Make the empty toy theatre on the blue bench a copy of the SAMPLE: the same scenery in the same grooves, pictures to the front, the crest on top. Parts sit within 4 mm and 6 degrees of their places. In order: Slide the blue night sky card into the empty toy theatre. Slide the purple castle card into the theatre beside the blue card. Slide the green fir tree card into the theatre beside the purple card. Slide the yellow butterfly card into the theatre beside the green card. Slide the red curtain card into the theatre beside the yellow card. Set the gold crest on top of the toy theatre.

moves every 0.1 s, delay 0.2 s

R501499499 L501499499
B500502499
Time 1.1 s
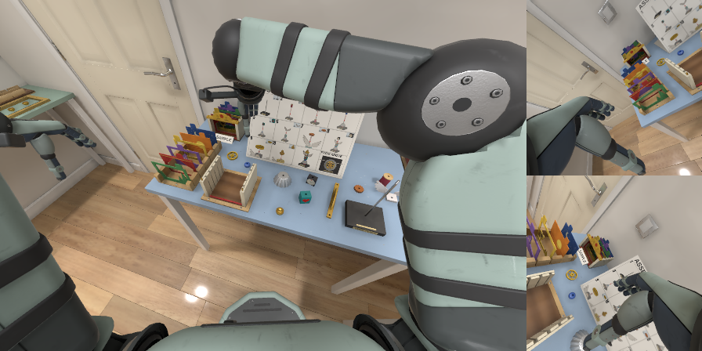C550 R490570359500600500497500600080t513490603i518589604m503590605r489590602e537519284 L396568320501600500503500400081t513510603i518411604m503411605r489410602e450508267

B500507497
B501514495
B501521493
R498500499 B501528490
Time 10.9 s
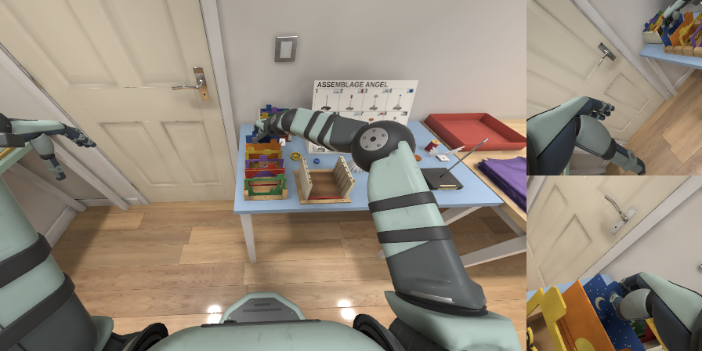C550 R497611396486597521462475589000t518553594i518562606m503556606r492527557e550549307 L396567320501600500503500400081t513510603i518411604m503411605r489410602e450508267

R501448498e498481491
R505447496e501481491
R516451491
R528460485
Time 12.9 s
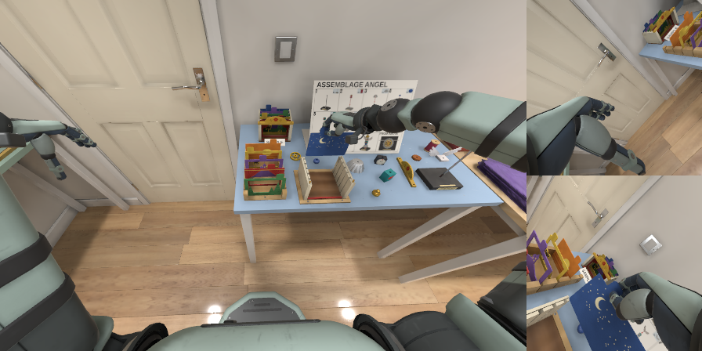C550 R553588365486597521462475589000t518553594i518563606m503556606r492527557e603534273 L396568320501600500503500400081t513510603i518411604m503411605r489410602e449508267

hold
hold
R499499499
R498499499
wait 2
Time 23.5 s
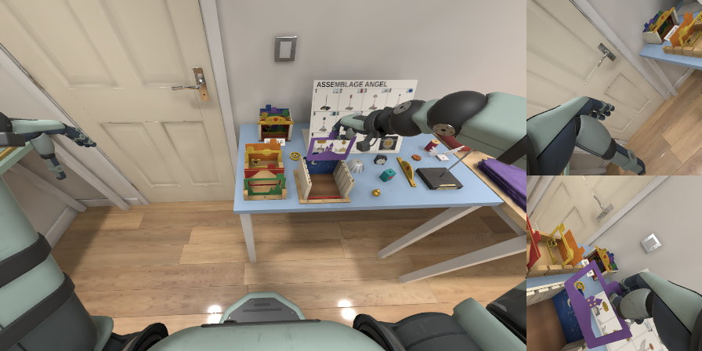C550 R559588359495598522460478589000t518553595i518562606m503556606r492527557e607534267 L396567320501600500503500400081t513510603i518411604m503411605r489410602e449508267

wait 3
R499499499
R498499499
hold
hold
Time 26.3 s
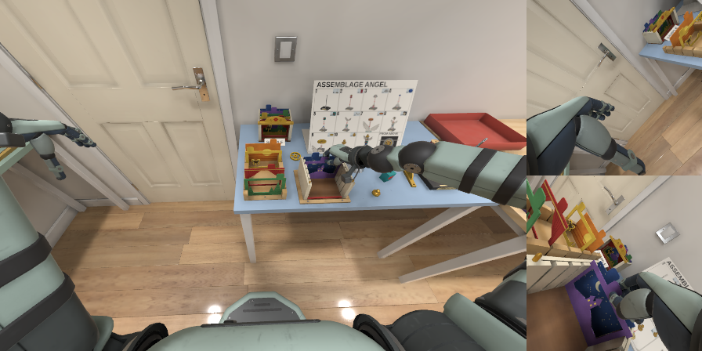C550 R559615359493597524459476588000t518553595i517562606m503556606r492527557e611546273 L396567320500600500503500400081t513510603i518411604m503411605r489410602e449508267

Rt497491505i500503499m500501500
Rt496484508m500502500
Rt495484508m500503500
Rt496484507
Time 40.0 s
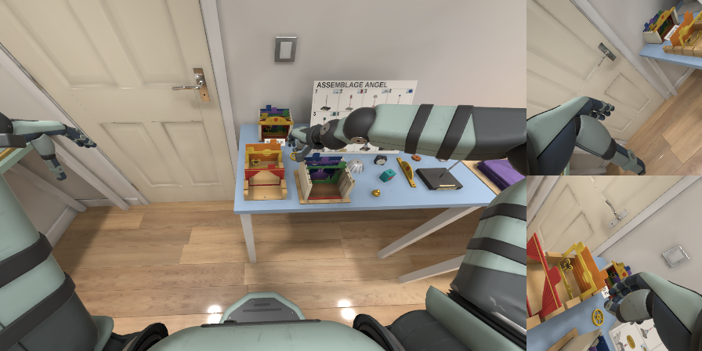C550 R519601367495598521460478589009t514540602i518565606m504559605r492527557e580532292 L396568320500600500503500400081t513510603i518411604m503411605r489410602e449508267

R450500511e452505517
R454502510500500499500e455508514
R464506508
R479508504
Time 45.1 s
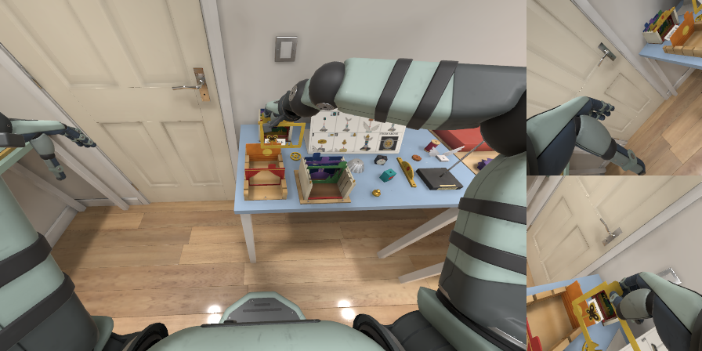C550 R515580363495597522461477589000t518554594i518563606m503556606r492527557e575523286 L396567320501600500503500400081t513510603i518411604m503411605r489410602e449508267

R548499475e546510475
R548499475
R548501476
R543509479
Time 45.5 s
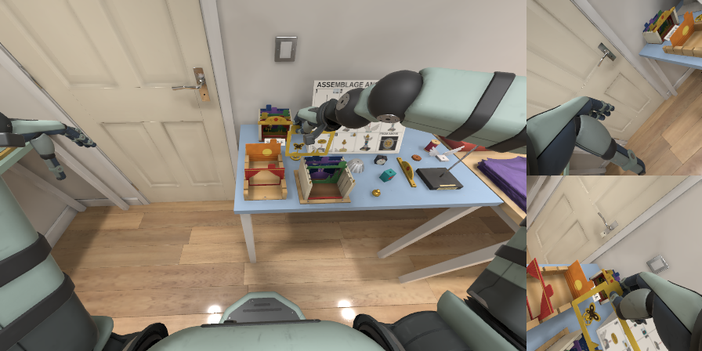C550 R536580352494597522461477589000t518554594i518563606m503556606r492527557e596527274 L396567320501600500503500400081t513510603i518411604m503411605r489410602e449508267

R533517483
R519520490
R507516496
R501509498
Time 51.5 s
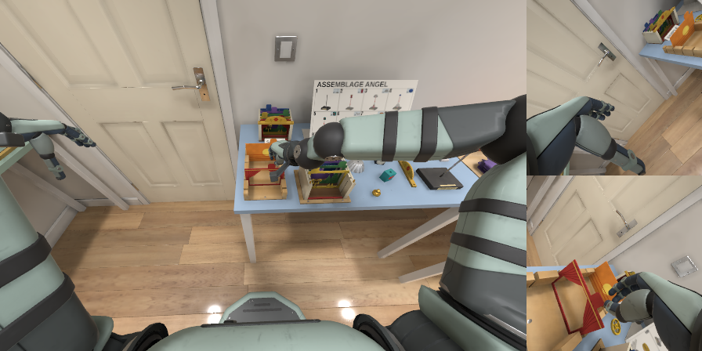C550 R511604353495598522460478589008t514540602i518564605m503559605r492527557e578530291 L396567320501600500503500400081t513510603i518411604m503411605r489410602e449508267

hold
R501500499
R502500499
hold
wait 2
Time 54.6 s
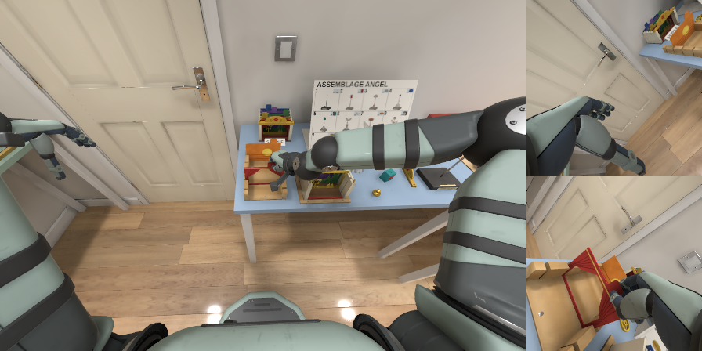C550 R512610352495598521460478589000t518554593i518564607m503557607r492527557e578533294 L396567320501600500503500400081t513510603i518411604m503411605r489410602e449508267

R502447498e505479480
R507446497e508482479
R521452495e519488475
R536462493e530496473
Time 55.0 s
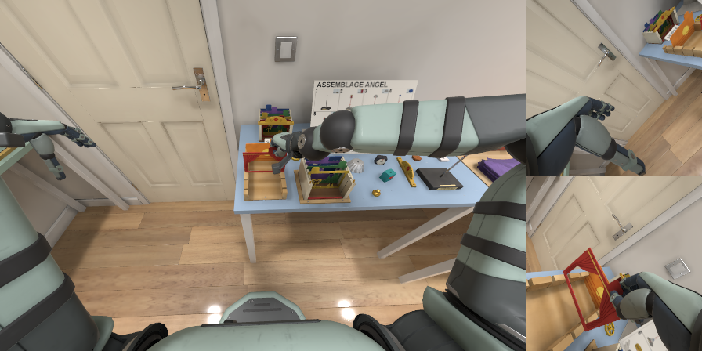C550 R514588352494597522460478589000t518554593i518564607m503557607r492527557e581525285 L396568320501600500503500400081t513510603i518411604m503411605r489410602e450508267

R548478491e539506473
R555491489e543514473
R557498488e544522473
R557499489e541526472
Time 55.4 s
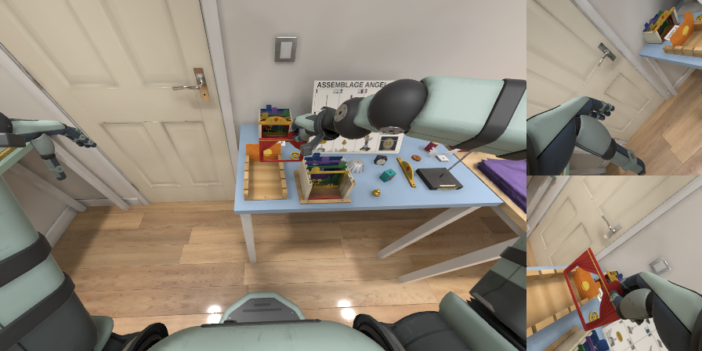C550 R531581348494597522460478589000t518554593i518564607m503557607r492527557e597526273 L396568320501600500503500400081t513510603i518411604m503411605r489410602e449508267

R556499489e537530472
R554500488e535537476
R548508489e530542483
R541517492e523541487
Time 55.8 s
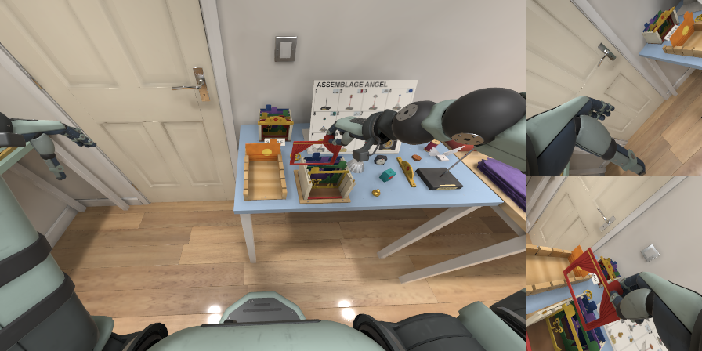C550 R555581343494597521460478589000t518554593i518564607m503557607r492527557e614540261 L396567320501600500503500400081t513510603i518411604m503411605r489410602e449508267

R525520495e514530492
R510516497
R500508498
R498502499
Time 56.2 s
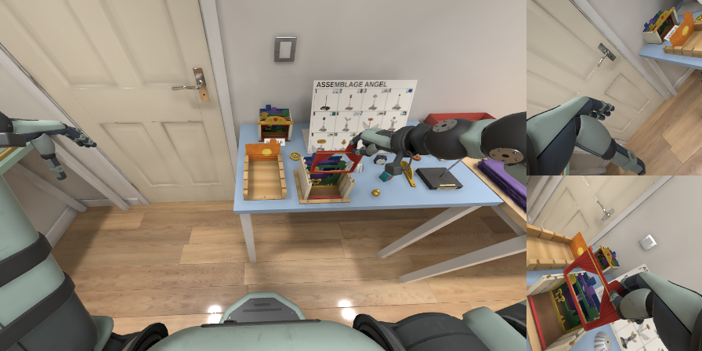C550 R567588341494598521460478589000t518554593i518564607m503557607r492527557e620553256 L396567320500600500503500400081t513510603i518411604m503411605r489410602e449508267

hold
hold
hold
hold
hold
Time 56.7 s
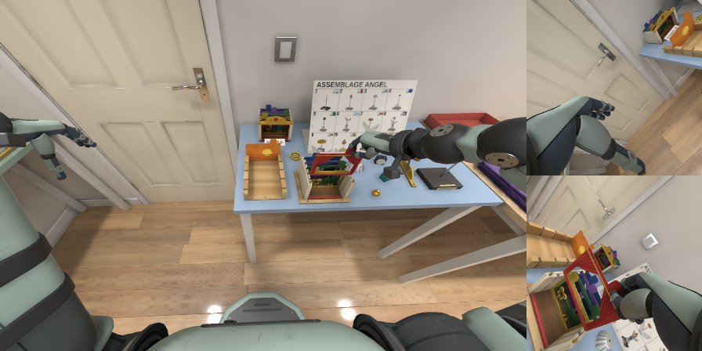C550 R567589341494598521460478589000t518554593i518564607m503557607r492527557e621553256 L396567320500600500503500400081t513510603i518411604m503411605r489410602e449508267

R498499499
hold
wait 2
R500500499499499500500
R501501498498499500500
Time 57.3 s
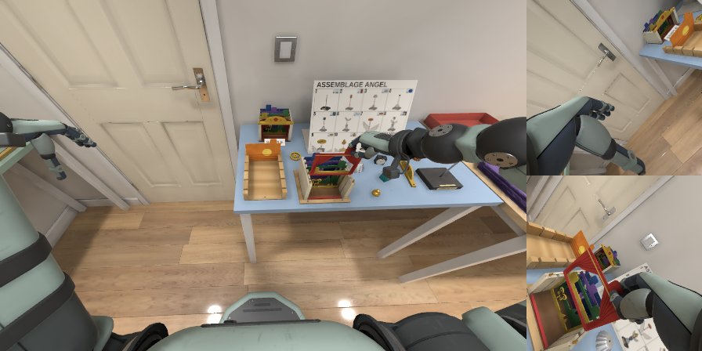C550 R567589341494598521460478589000t518554593i518564607m503557607r492527557e621553256 L396567320500600500503500400081t513510603i518411604m503411605r489410602e449508267

R501504498498499500500
R500507499
R499508499
R499508499
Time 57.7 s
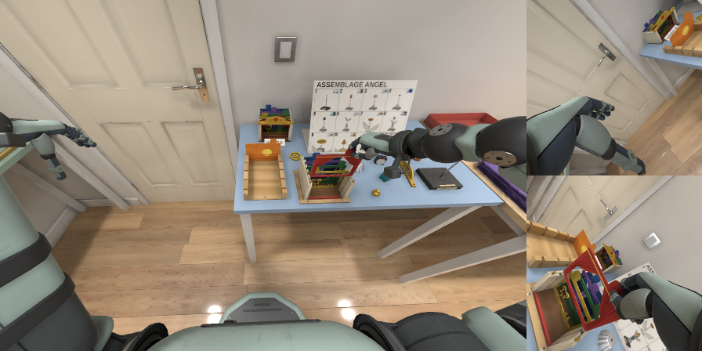C550 R567591341494598519459480589000t518554593i518564607m503557607r492527557e621554257 L396567320500600500503500400081t513510603i518411604m503411605r489410602e449508267

R500509499
R500512499
R499520499
R499527499
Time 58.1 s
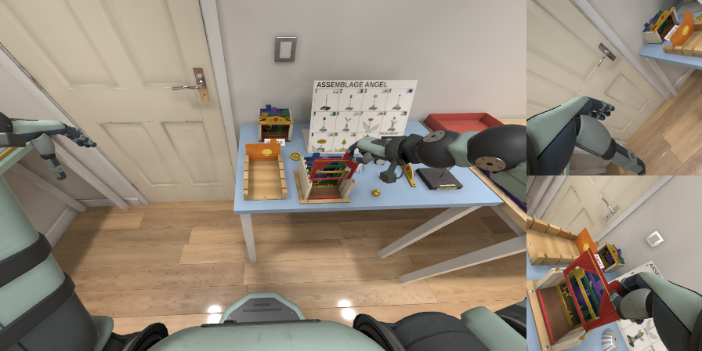C550 R567596341494598519459480589000t518554593i518564607m503557607r492527557e621556257 L396567320500600500503500400081t513510603i518411604m503411605r489410602e449508267

R499531499500499500500
R500531499
R500526499
R499519498
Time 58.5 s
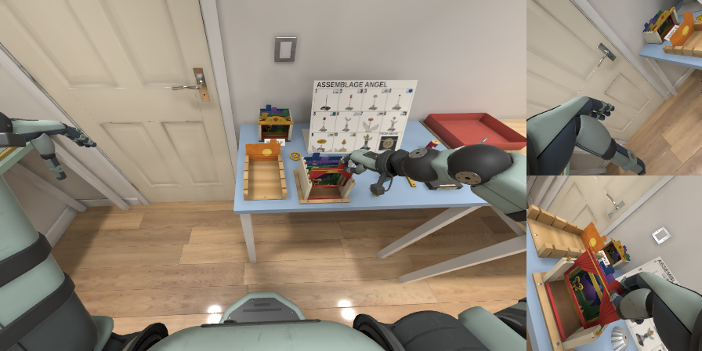C550 R567610341494598519458481589000t518554593i518564607m503557607r492527557e622560257 L396567320500600500503500400081t513510603i518411604m503411605r489410602e449508267

R499512498
R499508499
hold
hold
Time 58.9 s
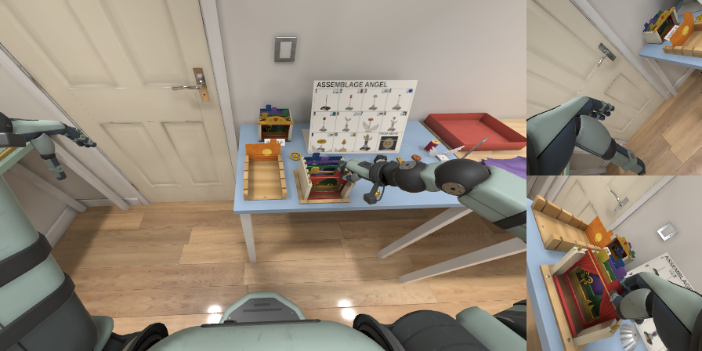C550 R567615341494598519458480589000t518554593i518564607m503557607r492527557e623563257 L396567320500600500503500400081t513510603i518411604m503411605r489410602e449508267

hold
Rt496486508i500503499m501503499
Rt496484508
Rt496484508i499503499m502504499
Rt497489505i500500499m501502499
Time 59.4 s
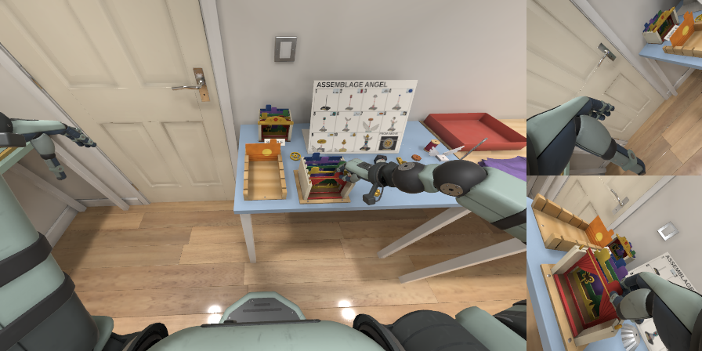C550 R567615341494598519458480589002t516547598i518565606m503559606r492527557e623563257 L396567320500600500503500400081t513510603i518411604m503411605r489410602e449508267

Rt499497502i500497499m500500499
Rt500501501i500497500m499499500
hold
Ri500498500m499499500
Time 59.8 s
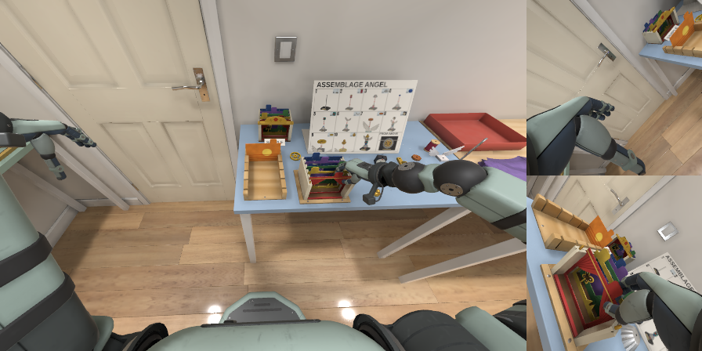C550 R567615341494598519458480589011t514539602i518564605m504560605r492527557e623563257 L396567320500600500503500400081t513510603i518411604m503411605r489410602e449508267

Ri500497500
Ri500496500
hold
Ri501496499
R500499498i501498499
R500493498i501499499
R500485499
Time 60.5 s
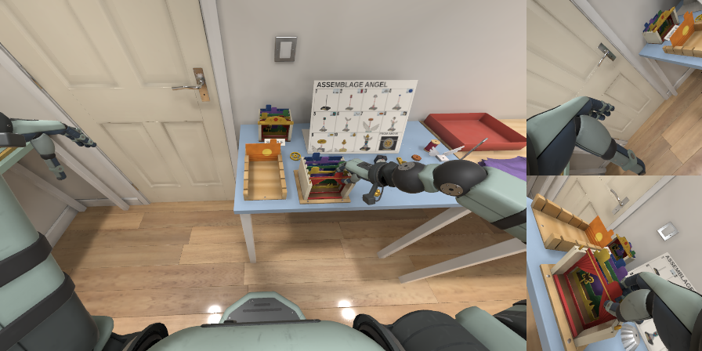C550 R567615341494598519458480589008t514540602i518562605m503559605r492527557e623563257 L396567320500600500503500400081t513510603i518411604m503411605r489410602e449508267

R502472500500502500500i499499500
R506464501500504501500
R516474505501510501500i498499500
R526491509501516501500i499500500
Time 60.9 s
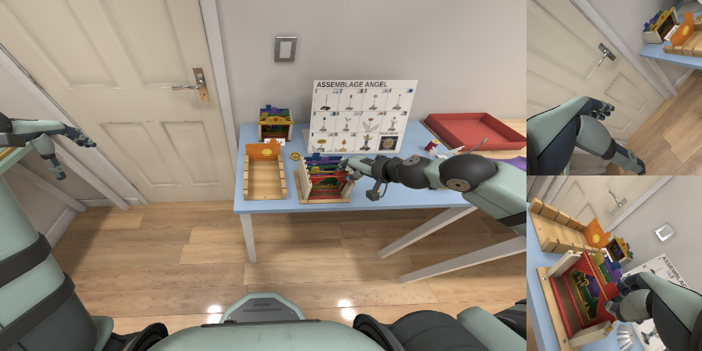C550 R568607341494598519460480589008t514540602i518563605m503559605r492527557e622559256 L396567320500600500503500400081t513510603i518411604m503411605r489410602e449508267

R531502511501518501500i500501500
R532505512501518502500
R532506511502519502500
R531505511502519501500
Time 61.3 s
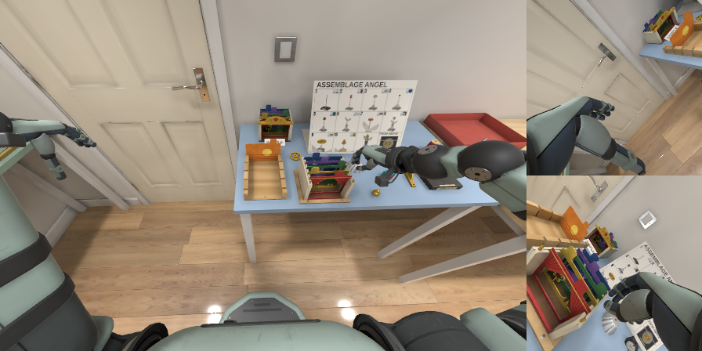C550 R579603346496598521481479596008t514540602i517563605m503559605r492527557e623560255 L396567320500600500503500400081t513510603i518411604m503411605r489410602e449508267

R530505511501518501500
R530505511501518501500
R531505511501518501500
R530505511502518501500
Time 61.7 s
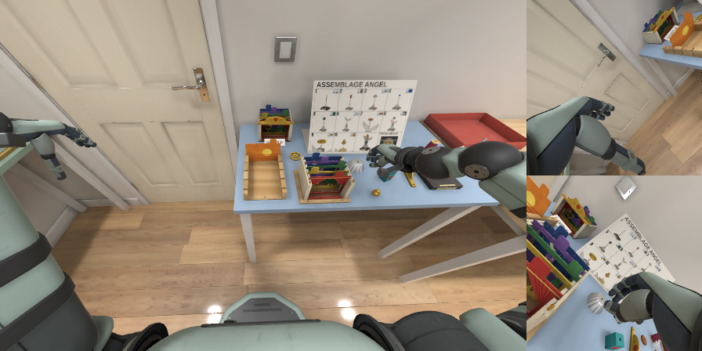C550 R593606351500597523508477597009t514540602i517563605m503559605r492527557e623561256 L396567320500600500503500400081t513510603i518411604m503411605r489410602e449508267

R530505512502519502500
R530505511501519502500
R530504511501518501500
R530505512502518501500
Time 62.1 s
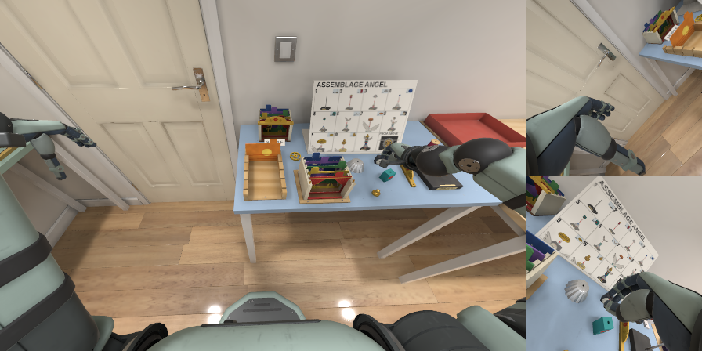C550 R606609356504597524535476591009t514540602i517563605m503559605r492527557e621558260 L396567320500600500503500400081t513510603i518411604m503411605r489410602e449508267

R530505512502518501500
R531505512501519501500e490497521
R530505511501518502500e489497522
R530506511501518502500
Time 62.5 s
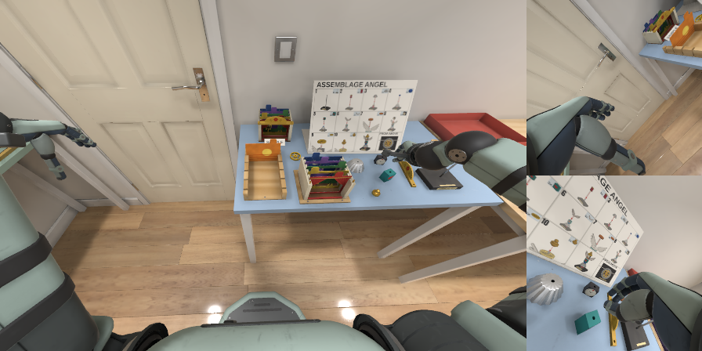C550 R622612362509597524561475575009t514540602i517563605m503559605r492527557e617555267 L396567320500600500503500400081t513510603i518411604m503411605r489410602e449508267

R530504512502518501500
R530505512502519501500
R530506512501519501500
R530508511501518501500
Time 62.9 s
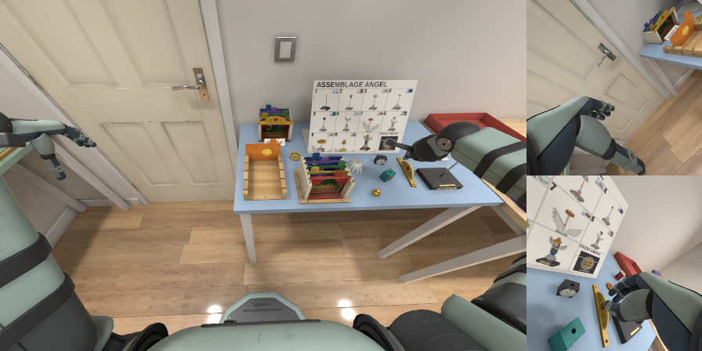C550 R636614367513596523580476555009t514540602i517563605m503559605r492527557e611554277 L396567320500600500503500400081t513510603i518411604m503411605r489410602e449508267

R527516510501516501500
R522522508501514501500
R513521505501509501500
R505516501
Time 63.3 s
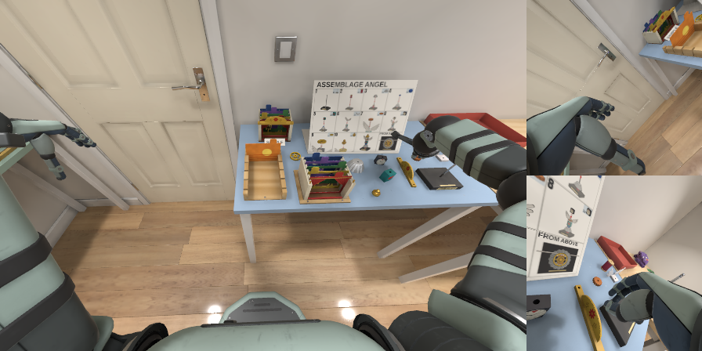C550 R647620371516597520590477536009t514540602i517563605m503559605r492527557e602560290 L396567320500600500503500400081t513510603i518411604m503411605r489410602e449508267

R501508499
hold
hold
hold
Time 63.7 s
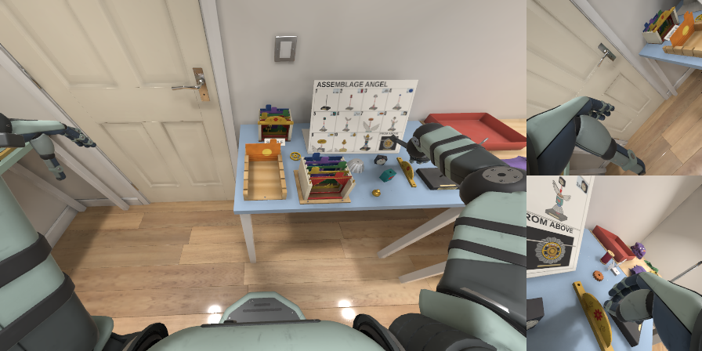C550 R649626372516597520592478531009t514540602i517563605m503559605r492527557e600563293 L396567320500600500503500400081t513510603i518411604m503411605r489410602e449508267

hold
hold
R499503497
R499509495
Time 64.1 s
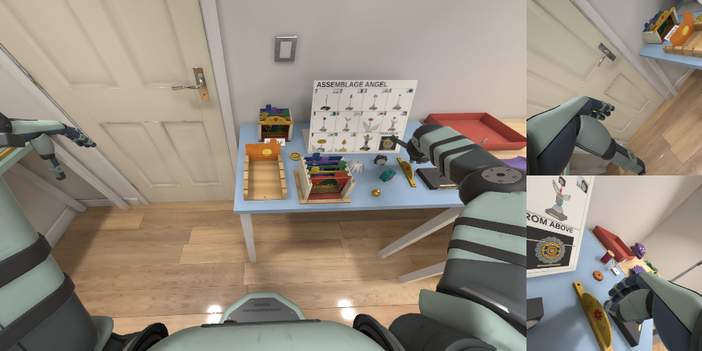C550 R649626372517597520592478531009t514540602i517563605m503559605r492527557e600563293 L396567320500600500503500400081t513510603i518411604m503411605r489410602e449508267

R499517495500501500500
R499521496
R499519497
R498513498
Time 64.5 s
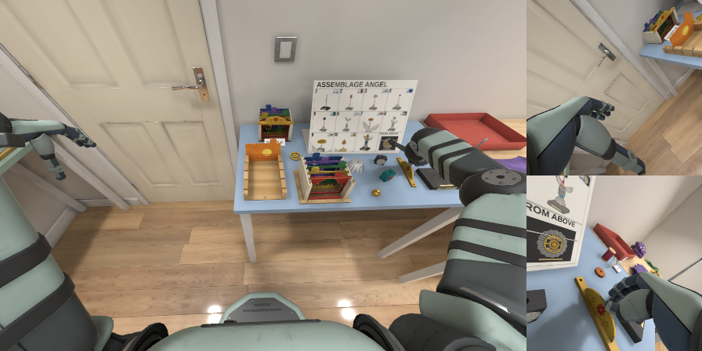C550 R649633371517597520593478531009t514540602i517563605m503559605r492527557e601566293 L396567320500600500503500400081t513510603i518411604m503411605r489410602e449508267

R498506499
hold
Rt500499500
Rt500498500
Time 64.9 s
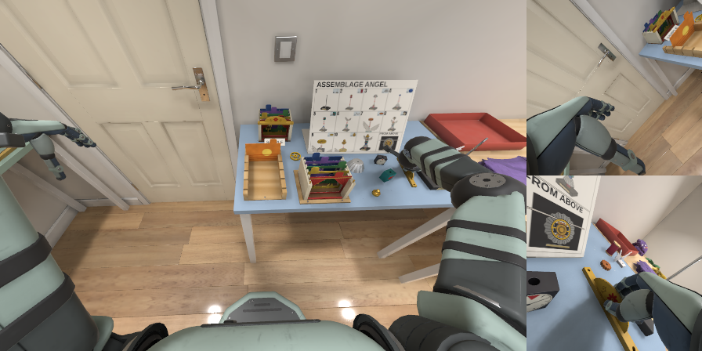C550 R649636371517597520593478531008t514541602i517563605m503559605r492527557e600568293 L396567320500600500503500400081t513510603i518411604m503411605r489410602e449508267

Rt501502498i500496500m500496500
Rt504515491
Ri500496500
Rt503515490i500496500
Rt502514489i501496500m501498500
Rt501514488m501496499
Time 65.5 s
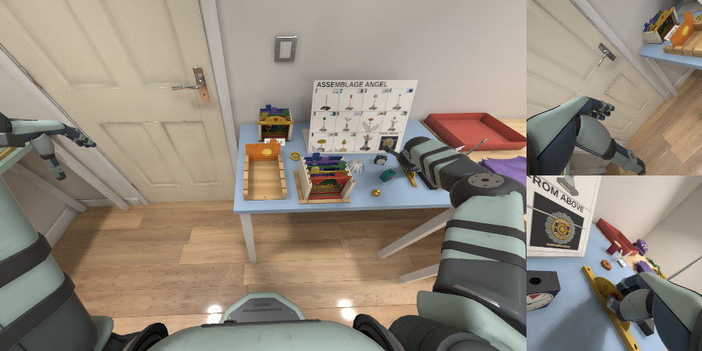C550 R649636371517597520593478531000t517549597i517562605m503558606r492527557e600568293 L396567320500600500503500400081t513510603i518411604m503411605r489410602e449508267

Rt500514488m501494499
Ri501494500m501493498
Rt498512490
Rt498510492m501491497
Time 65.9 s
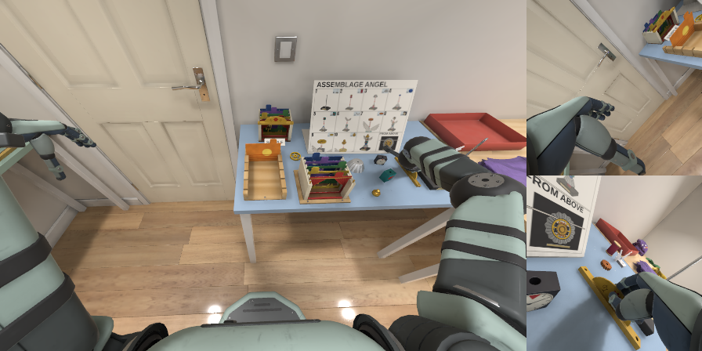C550 R649636371517597520593478531000t518553593i518564606m504560607r492527557e600568293 L396567320500600500503500400081t513510603i518411604m503411605r489410602e449508267

hold
hold
R499493499
R498485498500499500500
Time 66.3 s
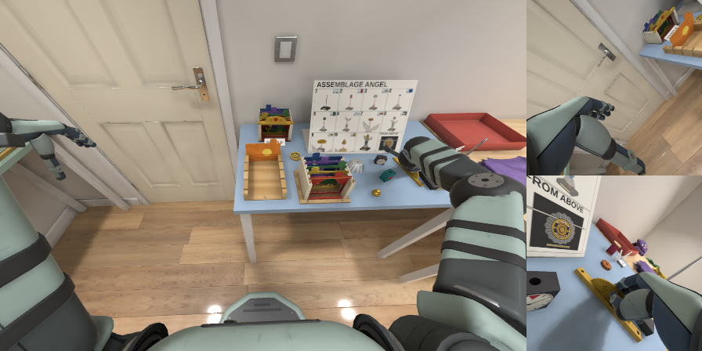C550 R649636371517597520593478530000t517553593i519564607m504561607r492527557e600568293 L396567320500600500503500400081t513510603i518411604m503411605r489410602e449508267

R492473497501497499500
R484465496501493499500
R473466493501488499500e518479476
R463472492502484499500
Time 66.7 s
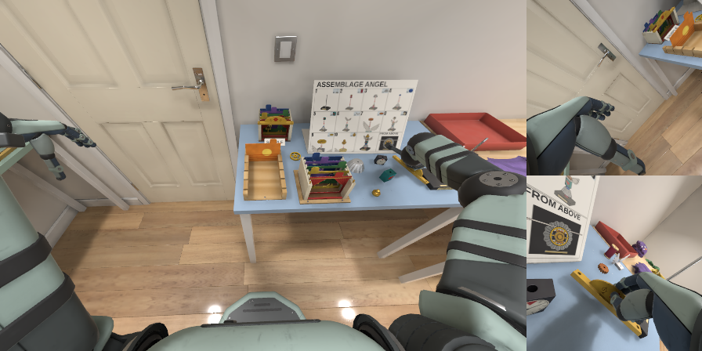C550 R645627370516596521591477535000t516554593i519563607m504561607r492527557e603561289 L396567320500600500503500400081t513510603i518411604m503411605r489410602e449508267

R459476492502483498500
R458479492502482498500
R458481492502482499500
R458481492502482499500
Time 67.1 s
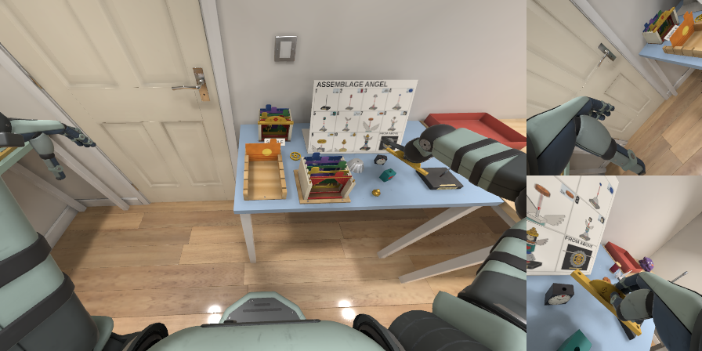C550 R631617368513595527581474553000t516554593i519563607m504561607r492527557e611555277 L396567320500600500503500400081t513510603i518411604m503411605r489410602e449508267

R458480492502482499500
R459480492502483499500
R461482493502484499500
R466484494501485499500e505502492
